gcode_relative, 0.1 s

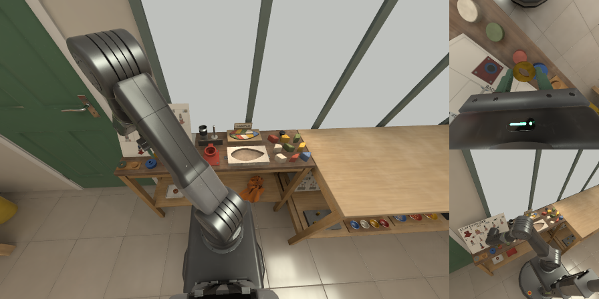R 433 332 105, 0 1 -100, -74 67 1, 48. Base. Camera -91 -1 717, 66 -3 -75, -4 -100 0

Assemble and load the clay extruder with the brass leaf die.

G91 G1 X1.4 Y-25.0 Z2.1 A-0.1 B0.0 C0.2 S34.9
